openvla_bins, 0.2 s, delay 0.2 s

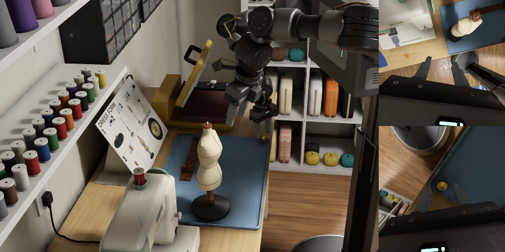R 302 27 2162, 5 87 50, -78 34 -52, 50. L 128 -26 1433, -16 77 62, 60 -42 68, 50. Base. Camera 1167, -5 -87 -50

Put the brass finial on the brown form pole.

128 129 129 128 128 128 116 128 128 128 128 128 128 116 128 128 128
